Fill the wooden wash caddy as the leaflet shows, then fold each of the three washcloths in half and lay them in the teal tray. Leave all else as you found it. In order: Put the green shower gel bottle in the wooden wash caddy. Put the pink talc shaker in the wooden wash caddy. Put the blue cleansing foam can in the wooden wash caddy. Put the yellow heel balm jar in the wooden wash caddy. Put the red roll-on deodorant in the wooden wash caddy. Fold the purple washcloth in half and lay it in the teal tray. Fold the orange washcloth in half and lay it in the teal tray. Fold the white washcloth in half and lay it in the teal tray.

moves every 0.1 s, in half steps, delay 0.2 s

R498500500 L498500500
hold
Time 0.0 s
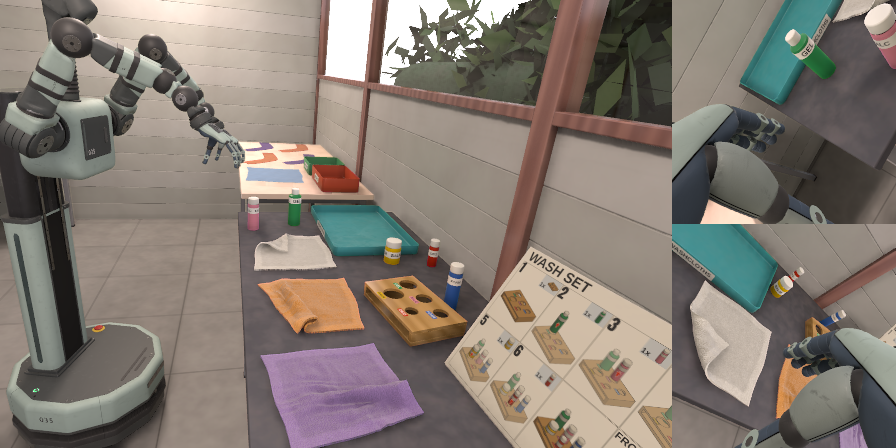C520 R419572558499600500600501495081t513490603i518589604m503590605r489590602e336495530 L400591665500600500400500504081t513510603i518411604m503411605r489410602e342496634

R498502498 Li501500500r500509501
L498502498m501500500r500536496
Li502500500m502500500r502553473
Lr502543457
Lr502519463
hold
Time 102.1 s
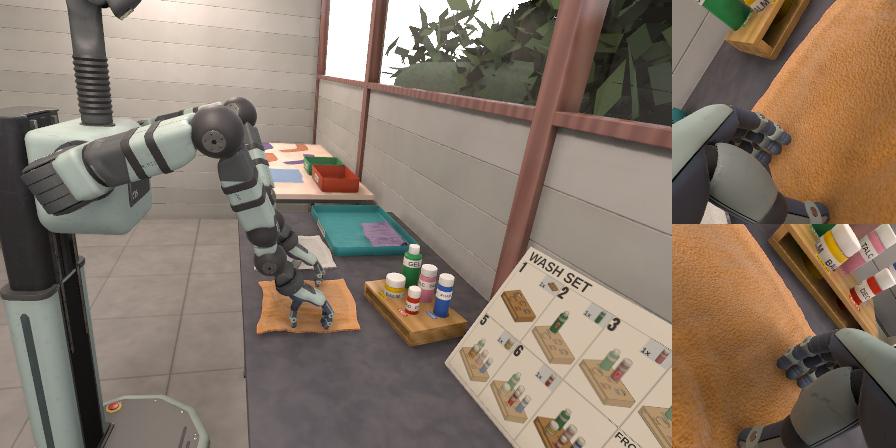C520 R495642462500600500596500527058t512502604i517572605m503573605r489573602e450529435 L489641512501600500401501484057t512496604i518427605m503426605r490427602e438533530

Ri500495500m500495500r500495500 Lt500494500m500505500r500505500
Ri500495500m500495500r500495500 Li500505500r500505500
R494508499i500495500r500495500 Lt500494500i500505500m500505500r500505500
Ri500495500m500495500r500494500 Li500505500r500505500
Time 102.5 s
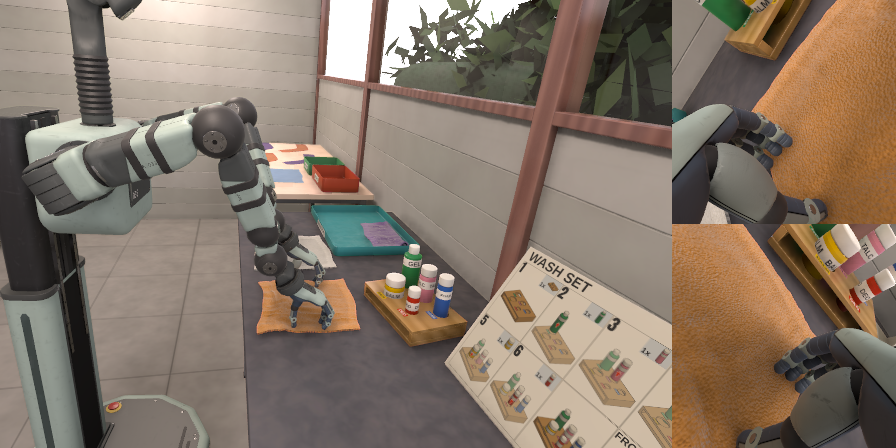C520 R495642462501600500596499527055t512501604i517566605m503572605r489567602e450529435 L489641512501600500401501484052t512493604i518430605m503427605r490434602e438533530

R494510499i500495500r500494500 Lt501494500i500505500m500500501r500506500
Ri500495500m500495500r500494500 Li500505500r500506500
Ri500495500r500494500 Li500505500r500506500
Ri500494500m500495500r500494500 Lt500495500i500505500r500506500
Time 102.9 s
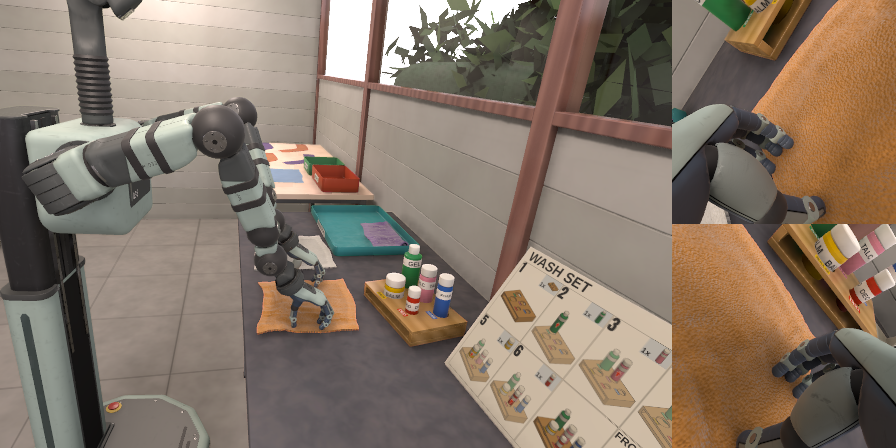C520 R495642462501600500596499527053t512501604i517563605m503570605r489560603e450529435 L489641512501600500401501484049t512491604i518432605m503427605r490439602e438533530

Ri500494500m500495500r500494500 Lt500495500i500505500r500506500
Ri500493500m500495500r500494500 Lt500495500i500505500r500506500
Rm500495499r500494500 Lt500495500i500505500r500506500
Ri500496499m500494500r500494499 Lt500495500r500506500
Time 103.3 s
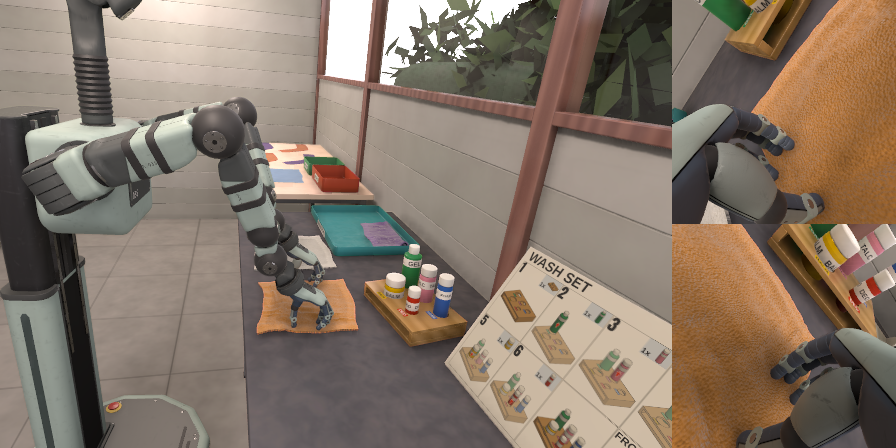C520 R495641462501600500596499527051t512501604i517560606m503568606r489553603e450529435 L489641512501600500401501484046t512489604i518433606m503427606r490447603e438533530

Rr500494499 Lt500495500i500506500r500506500
Rm500495500r500494500 Lt500494500i500502500r500506499
Rm500494499r500495500 Lr500506499
Rr500495500 Lt500494500r500506500
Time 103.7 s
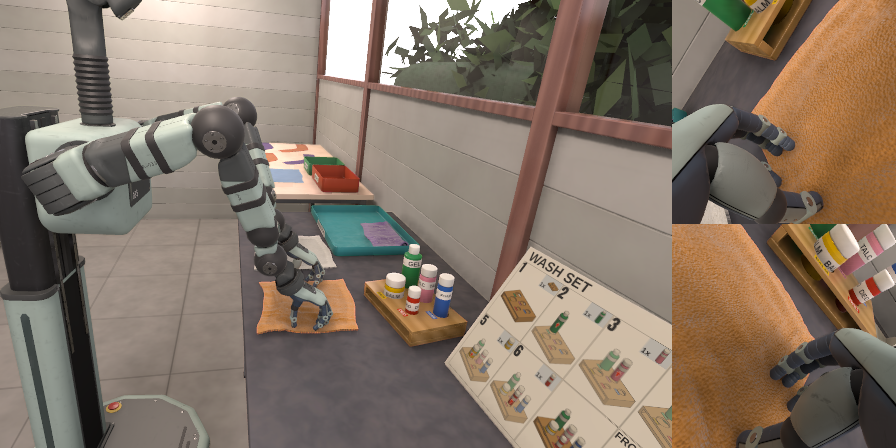C520 R495641462501600500596499527048t512501604i517560606m503564606r489546602e450529435 L489641512501600500401501484045t512487605i517434606m503427606r490454603e438533530

Rm500494499r500496500 L496508501t500493500
Rm500495500 Li500502499m500501499
Rm500495500 Lt500492499
Rm500495500 Lt501490498i500505499m500502500r499491501
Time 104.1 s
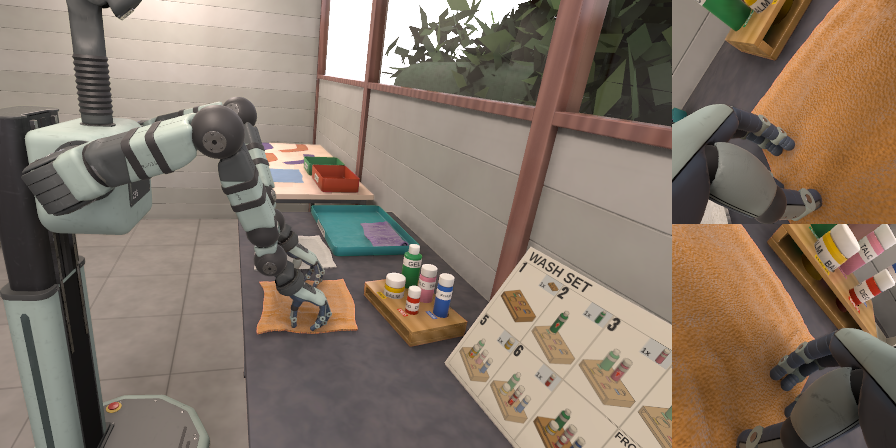C520 R495642462501600500596499527045t512502604i517560606m503559605r489540602e450529435 L489641512501600500401501484043t512485605i517433606m503426606r490461603e438532530

Rm500494499 Lt502474492i500514497m500508499r500474500
Rt501504500m501499499r500503500 Lt504462483i500523494m500513498
Rt501521499i500489497m501495498r500513500 Lt505464481i499523494m500515498r501485499
Rt503537494i500480493m501490496r500512500 Lt504478487i499518494m500513498r500495500
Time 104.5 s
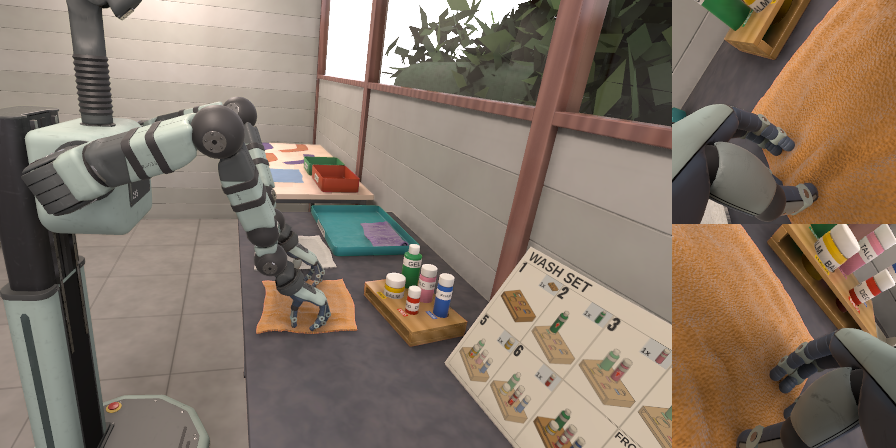C520 R495641462501600500596499527044t512501604i517559606m503557606r489538602e450529435 L489641512500600500401500484031t513475603i517437605m503427605r489452603e438532530

Rt504547486i499474489m500486495r500508500 L496506499t503482490i499520494m500511498
R498508498t505543484i499479491m500484495r500500501 Lt504482489i500522493m500511498r499499501
Ri498483493m500487496r500495501 L496508501t504481488i500523492m500509498r500501501
Rt504527486i498482493m501488497r500494501 Lt504479487i500524491m500509498r500501501
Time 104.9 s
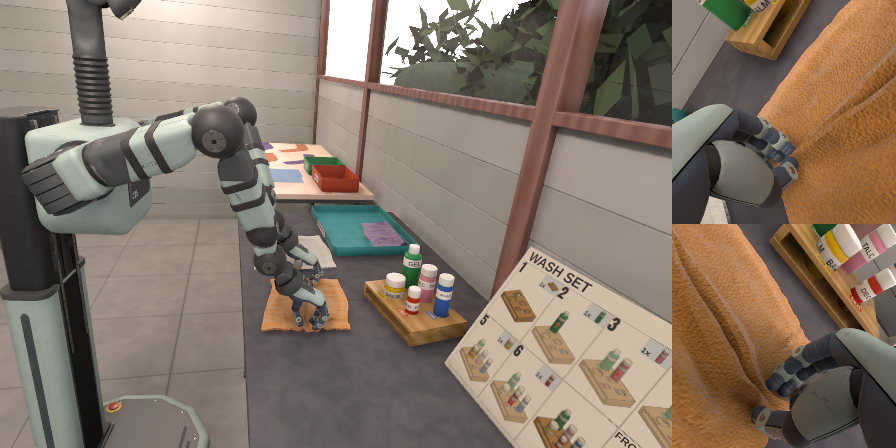C520 R494642462500600500596500527004t513528602i518543601m503548602r490548601e450529435 L489641512501600500401501484003t514457598i517443604m503439604r490443601e438532530

R498508498t504529485i498480492m501487496r500494500 Lt504479486r500501501
Rt504532482i498479490m501487495r500495500 Lt504479486i500525491m500508498
Rt505534481i497478489m499487495 Lt503479485
Rt505536480i497478488m498488495 L496510499t503478485i497525490m500508497r500500501
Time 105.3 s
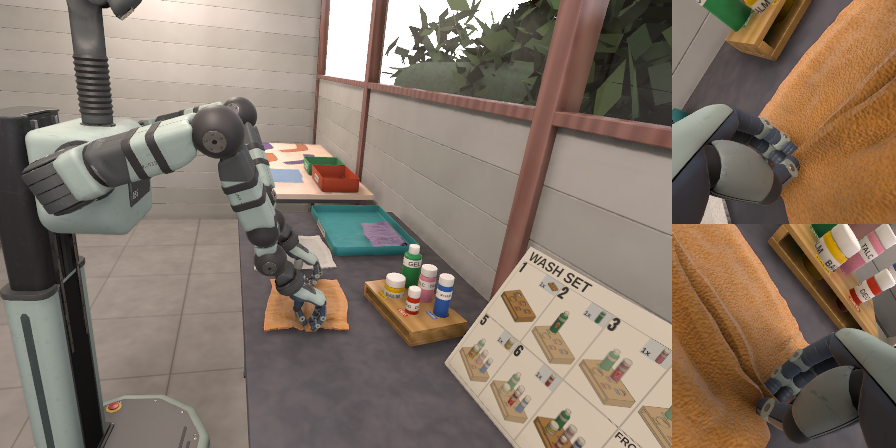C520 R495641462501600500596499527002t513526603i518540603m505542603r489541602e450529435 L489641512501600500401501484001t514456598i518443605m503442604r490446602e438532530

Rt505538479i497477487m500487494 Lm500509497r500501500
Rt505540478i496478486 Li494523490
Rt506542477m501489494 Lt504478485
Li496524490m501509497
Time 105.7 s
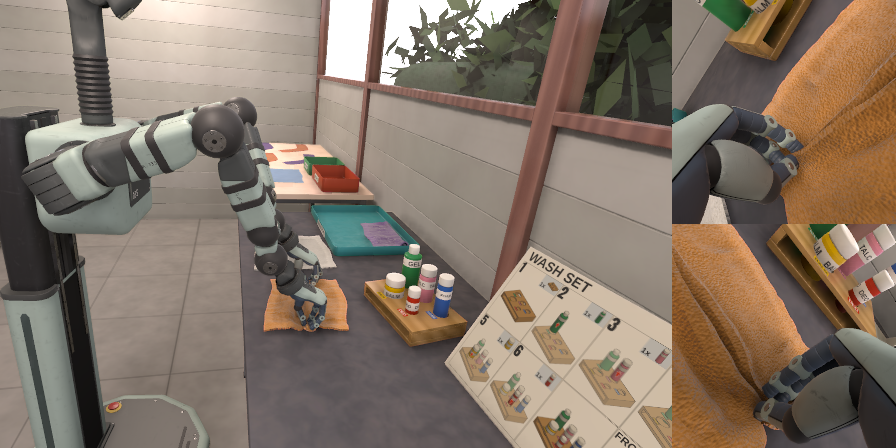C520 R495641462501600501596499527001t513524604i517537604m504537604r490538602e450529435 L489641512501600500401501484000t514455598i523445605m503442604r490447602e438533529

R493510497t506543476 L495506507t507479485i500525489
R493498497 L495494507
R493482497 L497478505m501510497
R493458497498502500500 L497454505500502500500i499526489
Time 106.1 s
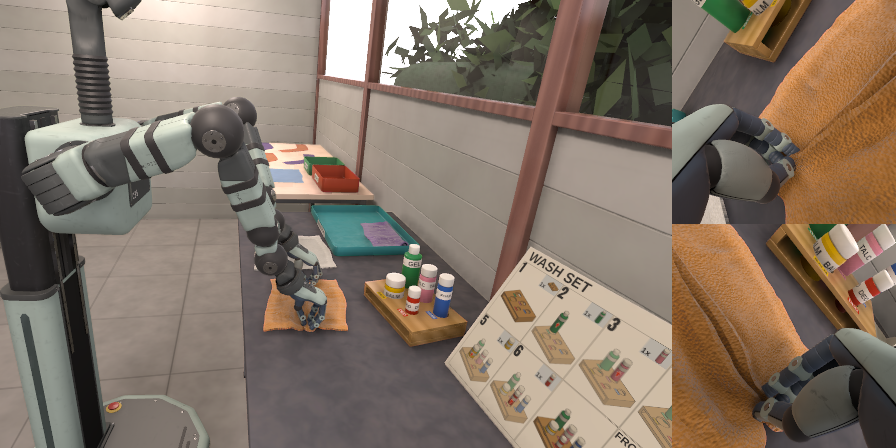C520 R495641462501600501596499527000t513524604i518537604m504536604r490538602e450529435 L489640511501600500401501484000t511454598i518444605m503442604r490448602e438532529

R495438495498504500500 L497434507500506500500
R497420496498506500500 L497418507500508500500t507478485r500500501
R500410498498506500500 L501408506502510500500t506478484
R506408501498506500500 L508406511502510500500m500510496r500501500
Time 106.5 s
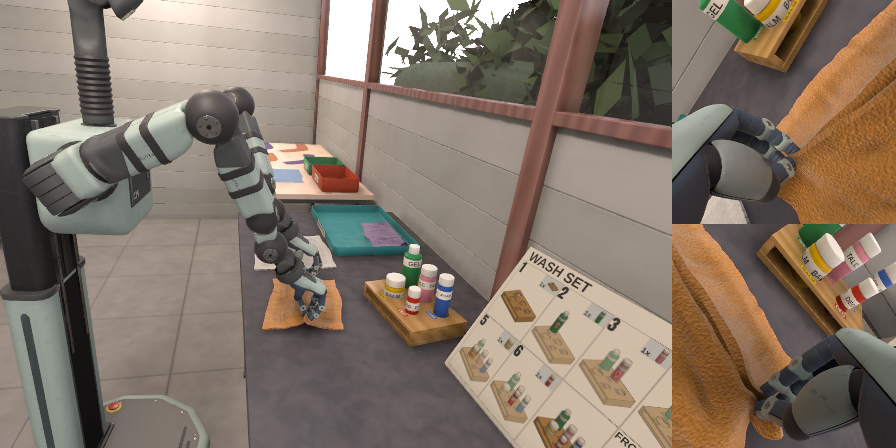C520 R494630462500600500597500525000t513525604i518538604m504535604r490538602e444518434 L489629511500600499401500487000t512455598i519445606m503442605r490448602e433521533

R516410507498506502500 L519410517500510502500t506477484
R532420518498506502500 L535418526500508502500
R548430526 L551428533500506500500
R555446530498502500500 L556446538i497527488m501511496
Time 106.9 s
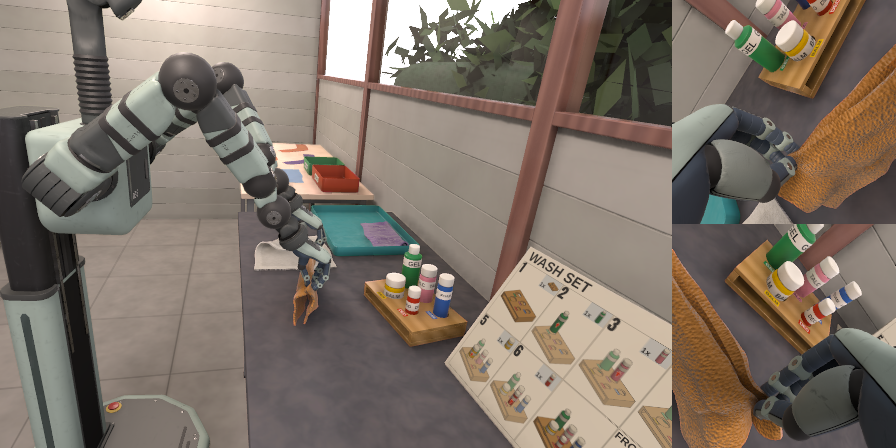C520 R497611464499600500598501521000t513525604i518538604m504535604r490538602e435507435 L492610513500600499400500495000t512454599i520444606m503442605r490449602e426510538

R553460531 L554462537
R539474523 L542474531t506477483
R525484514 L528482521r500501500
R511492506 L512490512
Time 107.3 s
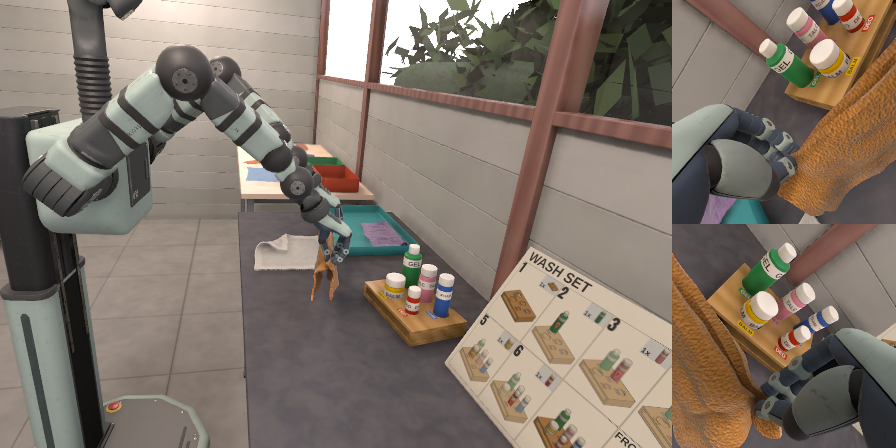C520 R509600471499600500598501520000t513525604i518538604m504535604r490538602e436507440 L504599520500600499400500497000t512454599i519444606m503443605r490449602e426509542

hold
hold
hold
hold
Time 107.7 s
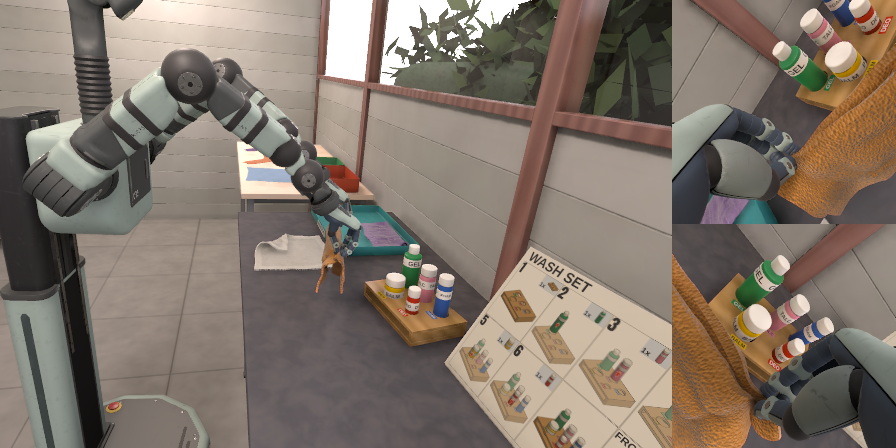C520 R511598473499600500598501520000t513525604i518538604m504535604r490538602e436508441 L506597522500600499400500497000t512454599i519444606m503443605r490450602e426510542

hold
hold
hold
hold
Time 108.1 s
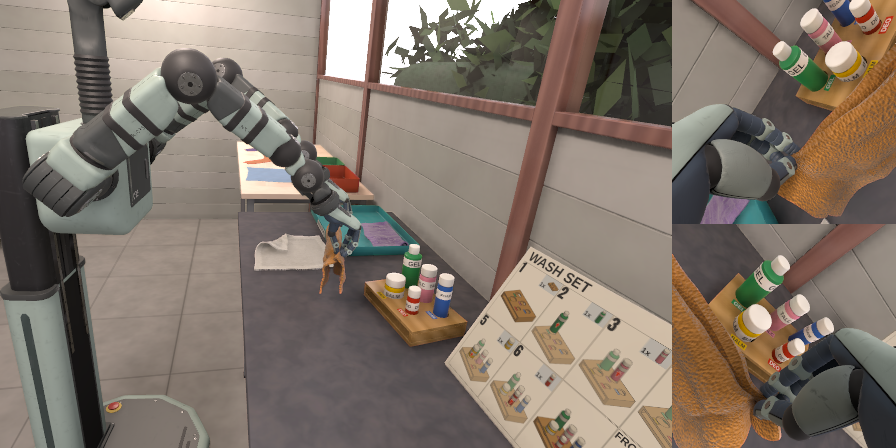C520 R511598473499600500598501520000t513525604i518538604m504535604r490538602e436508441 L506597522500600499400500497000t512454599i519444606m503443605r490450602e426510543

hold
hold
hold
hold
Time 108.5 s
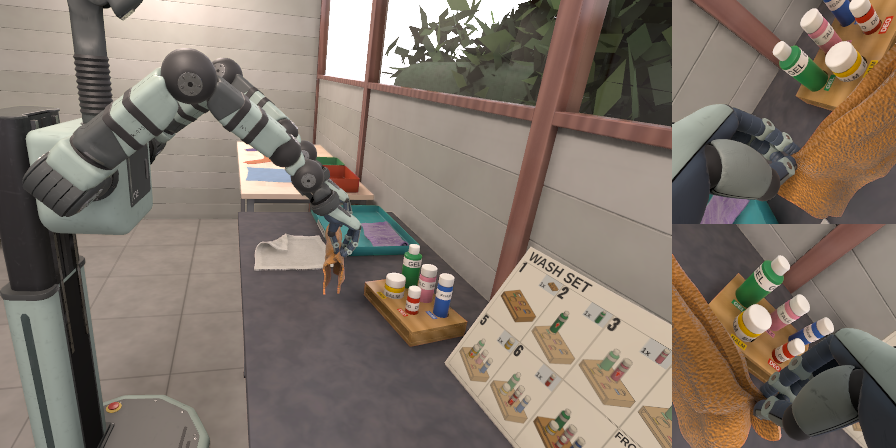C520 R511598473499600500598501520000t513525604i518538604m504535604r490538602e436508441 L506597522500600499400500497000t512454599i519444606m503443605r490450602e426510543

hold
hold
hold
B502503501
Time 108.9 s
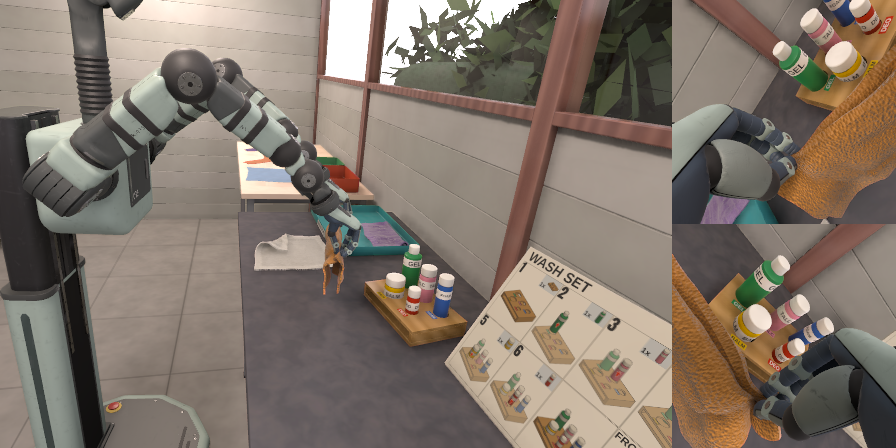C520 R511598473499600500598501520000t513525604i518538604m504535604r490538602e436508441 L506597522500600499400500497000t512454599i519444606m503443605r490450602e426510543

B506510502
B512519504
B518528507
R501504504 B523537509
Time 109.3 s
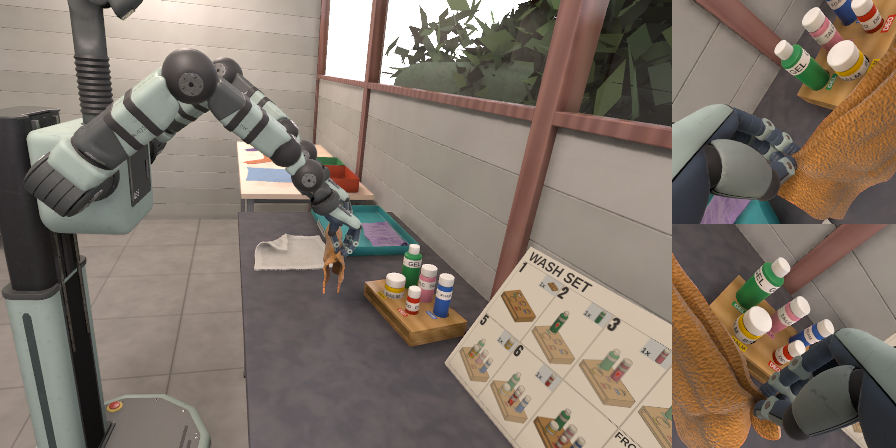C520 R512598475499600500598501520000t513525604i518538604m504535604r490538602e438508445 L507597525500600500400500496000t512454599i519444606m503443605r490450602e428510547

B527543510
B531549512
B533552513
B535555513
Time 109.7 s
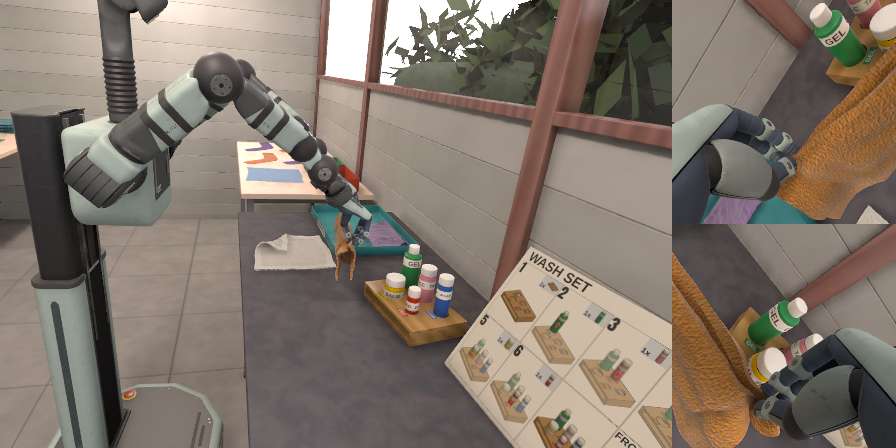C520 R521598498499600500597501523000t513525604i518538604m504535604r490538602e449508467 L515597547500600499400500494000t512454599i519444606m503443605r490450602e435510569

B535556513
B535556514
B534555514
B532552513
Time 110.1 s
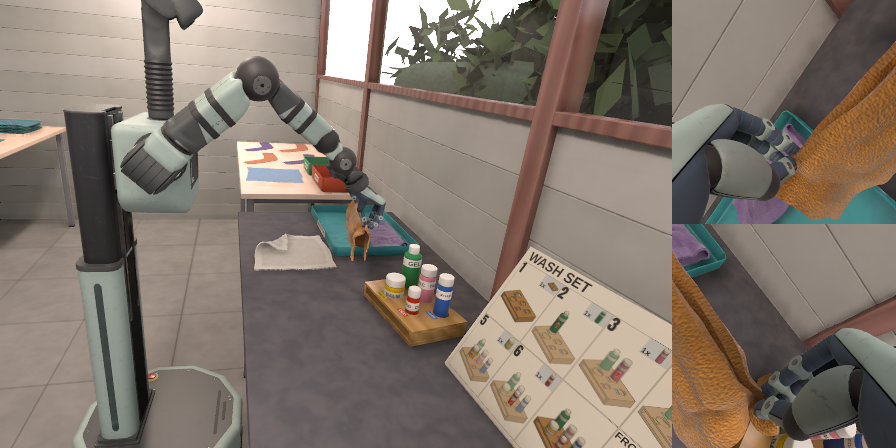C520 R532598527499600500597501526000t513525604i518538604m504535604r490538602e459508490 L523597576500600499401500490000t512454599i519444606m503443605r490450602e442510591

B529547511
B526541510
B521534508
B516526506
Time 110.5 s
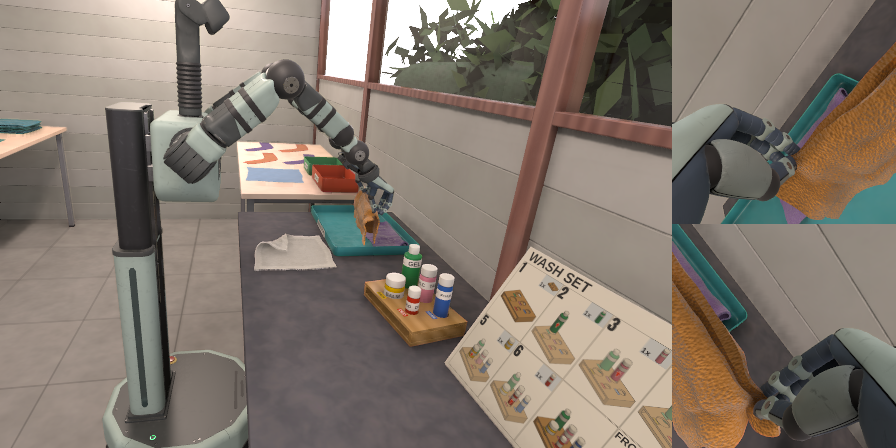C520 R541598558499600500595501530000t513525604i518538604m504535604r490538602e470508518 L531597607500600499401500486000t512454599i519444606m503443605r490450602e449510618

B511517504
B506508502
hold
L498500498
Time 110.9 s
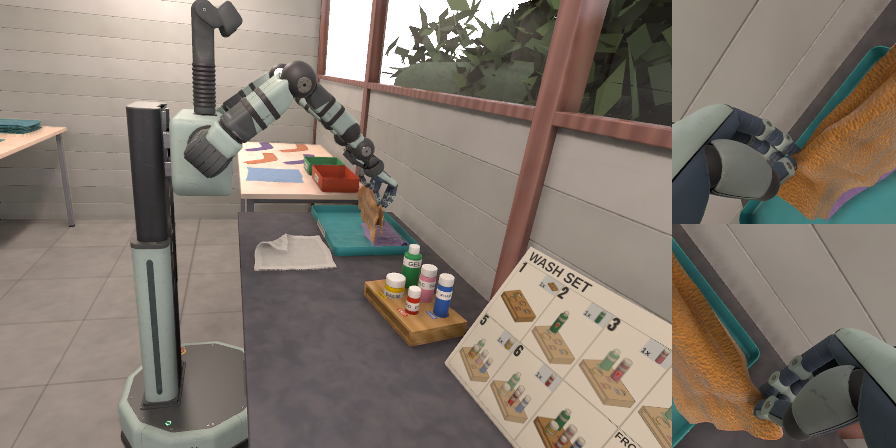C520 R546598575499600499595501532000t513525604i518538604m504535604r490538602e475508533 L534597623500600499401500484000t512454599i519444606m503443605r490450602e452510633

hold
hold
hold
hold
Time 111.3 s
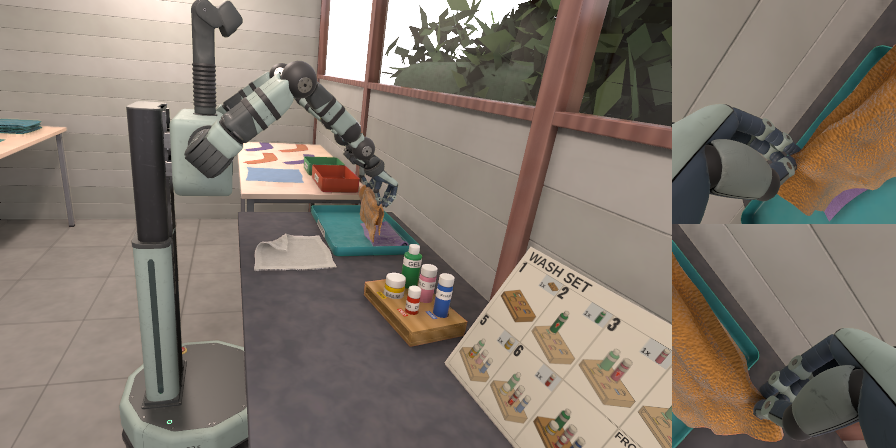C520 R546598574499600500595501532000t513525604i518538604m504535604r490538602e475508533 L535597622500600499401500484000t512454599i519444606m503443605r490450602e452510633

hold
R498500498 L498500498500500500500
hold
hold
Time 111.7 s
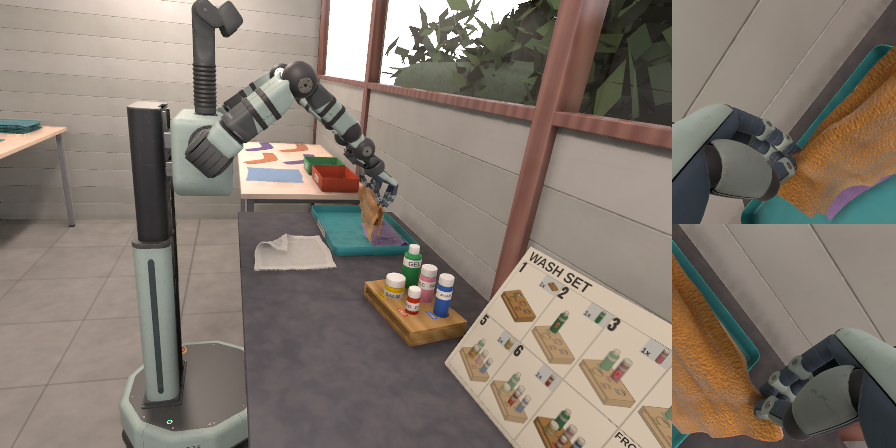C520 R546598575499600500595501532000t513525604i518538604m504535604r490538602e475508533 L535597623500600499401500484000t512454599i519444606m503443605r490450602e452510633

hold
hold
hold
hold
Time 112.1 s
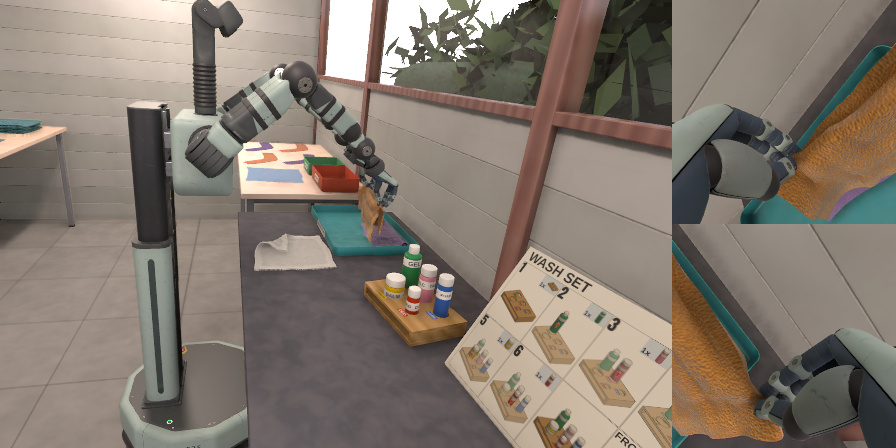C520 R546598575499600500595501532000t513525604i518538604m504535604r490538602e475508533 L535597623500600499401500484000t512454599i519444606m503443605r490450602e452510633

hold
hold
hold
R512510512 L513510514
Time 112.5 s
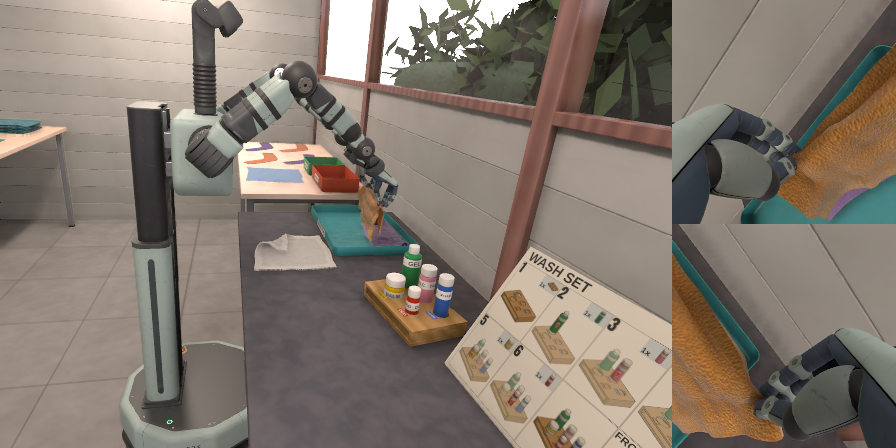C520 R546598575499600500595501532000t513525604i518538604m504535604r490538602e475508533 L535597623500600499401500484000t512454599i519444606m503443605r490450602e452510633

R530520527 L532520529
R549534544 L551534543
R559542554502502498500 L563542551
R546554548 L552552549
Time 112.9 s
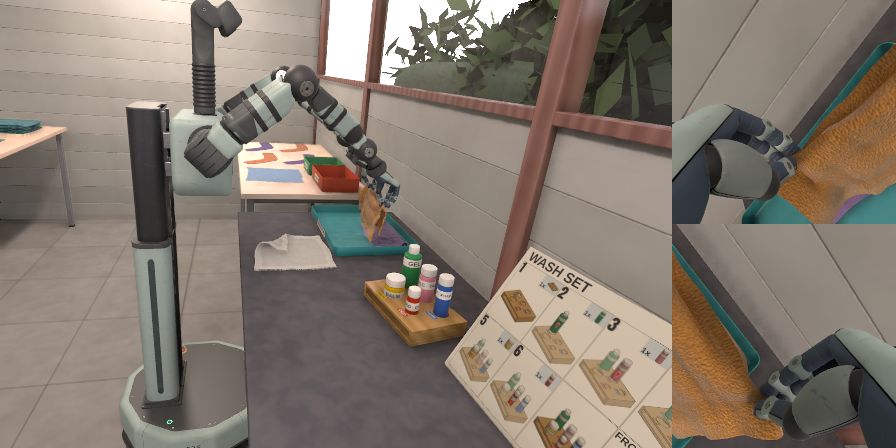C520 R549600577499600500595501532000t513525604i518538604m504535604r490538602e477511536 L538599625500600499401500484000t512454599i519444606m503443605r490450602e455513634

R523560534 L529558535502502498500
R486556511 L490554512
R454546493 L456546494
R436534484 L436536486
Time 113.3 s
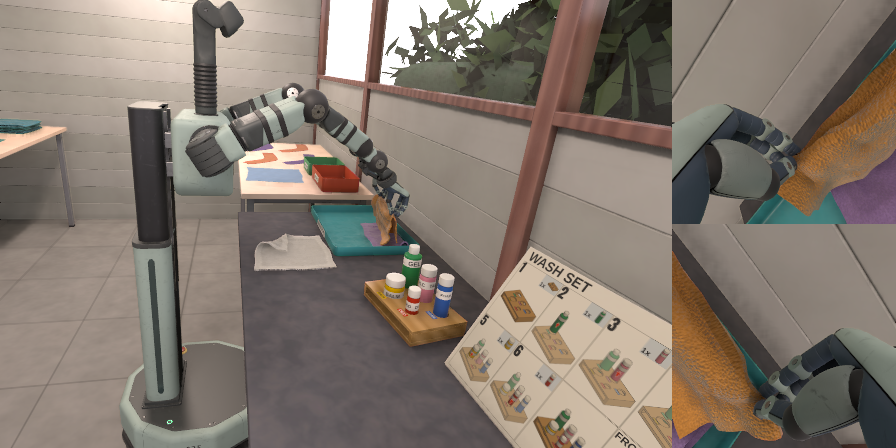C520 R559611587499600500595501531000t513525604i518539604m504535604r490538602e484526545 L549610635500600500401500485000t512454599i519444606m503443605r490450602e462526637

R432530483 L430530485
R434532484 L432532484
R438536483 L438534485
R444536484 L442536487
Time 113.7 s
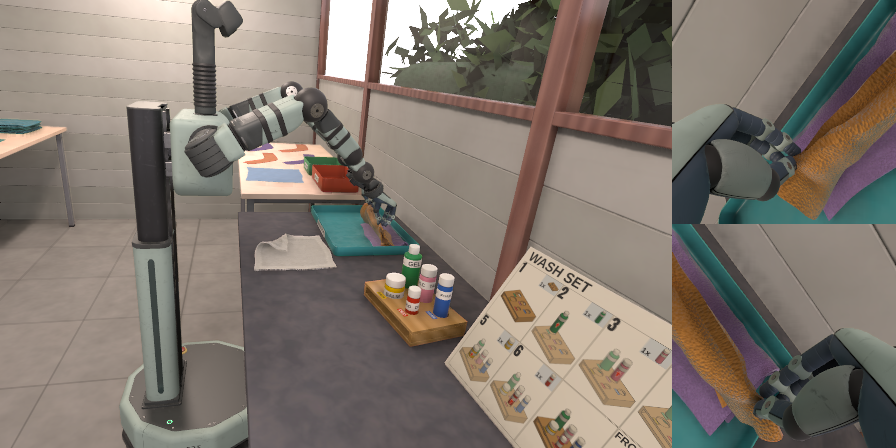C520 R547619585500600500595500531000t513525604i518539604m504535604r490538602e483523544 L537618633501600500401501485000t512454599i519444606m503443605r490450602e460523639

R444538484 L445538488
R444540486 L445540488
R444542486 L443542488
R446540486 L445540488
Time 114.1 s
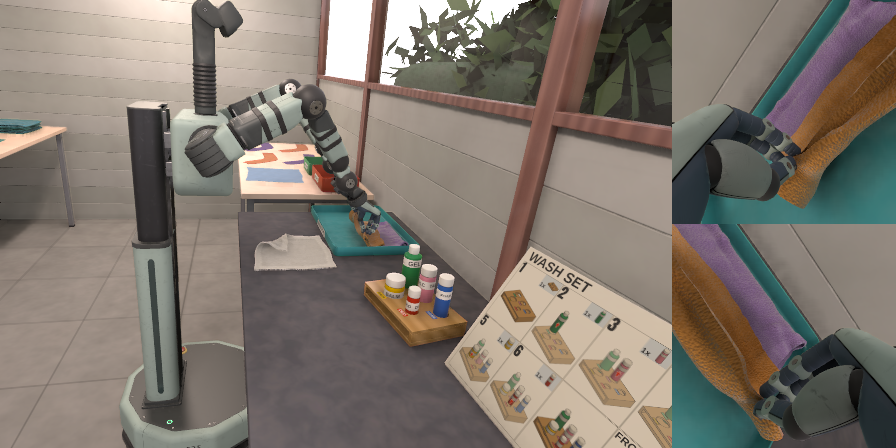C520 R533628582500600500595500531000t513525604i518539604m504535604r490538602e482522544 L523627630501600500401501485000t512454599i519444606m503443605r490450602e459522640

R448538485 L447538488
R457532488 L458532492
R470522491 L470522493
R483512495 L483514497
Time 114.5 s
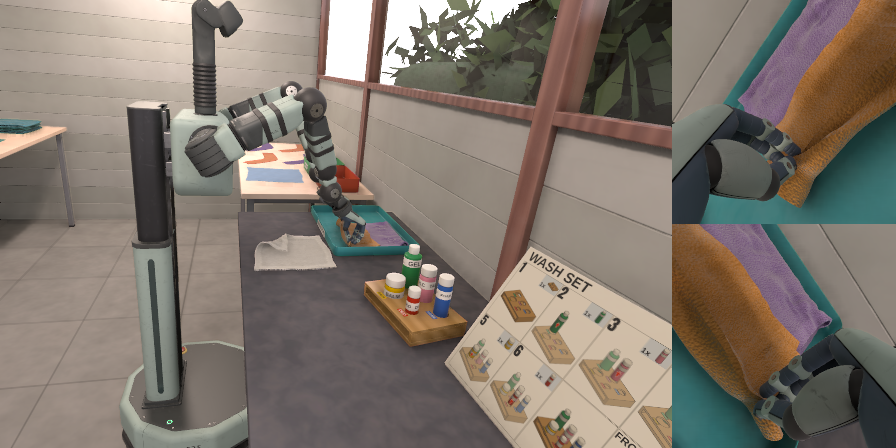C520 R522636579500600500595500531000t513525604i518539604m504535604r490538602e483525547 L512635627500600500401500485000t512454599i519444606m503443605r490450602e461525639

hold
hold
L498500500
Rt505541478m501491494
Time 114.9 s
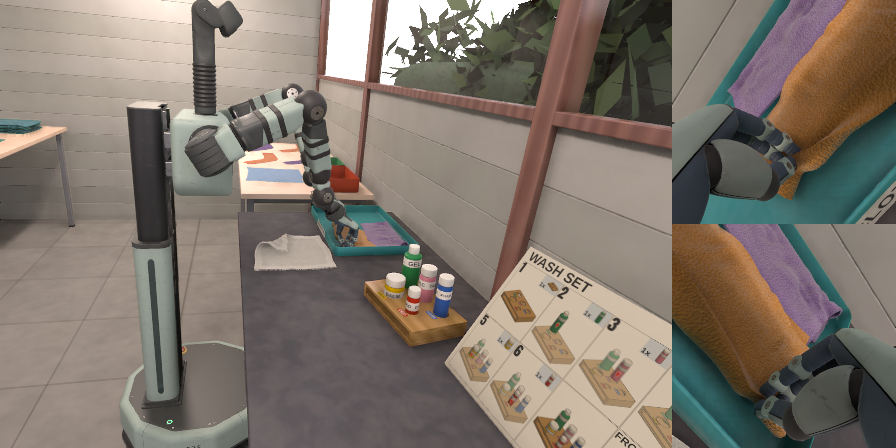C520 R519638578500600500595500531000t513525604i518539604m504535604r490538602e483525547 L509637626500600500401500485000t512454599i519444606m503443605r490450602e461525639

Rt503533485i498487492m500499497r499506501 Lt504487492i498520492m501508497r500497500
R500500498t501512496i500506500m499514502r499512501 L500498500t502509502i499507497m501502499r500493500
R500498498t499494500i500518501m500524503r499517500 Lt501525505i499497499m500498500r500491500
R500494498t499490500i500518500m500520501r500517500 L500494500t501528505i499496499r500492500
R500478500t499487501i499516499m501512499r501510499 L500480500t501525503i499494500m500497501r500493500
R500460498t500494501i499507500r501505499 L499462496t500510502
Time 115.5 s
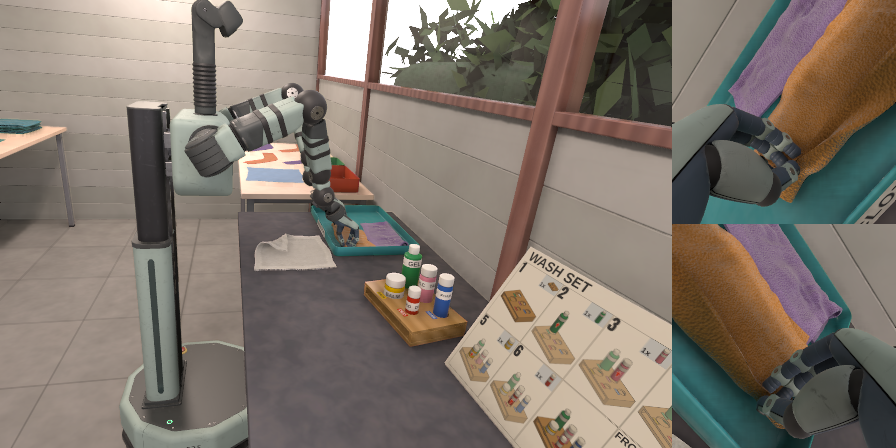C520 R519638578500600500595500531006t513529603i518547605m503548606r488549603e483525547 L509637627500600500401500485007t512463601i518446605m504442604r490445602e461525639

R498442490498500502500t500499501i500501501m500501500 L497444494500500502500t500501501i500499501r500497501
R499428482499500504500t500501500r500501500 L496430491501500504500
R500418469497500507500 L495418483500500508500t500497499i500501500
R500412459496500509500 L494412477498500511500m500501500r500501500
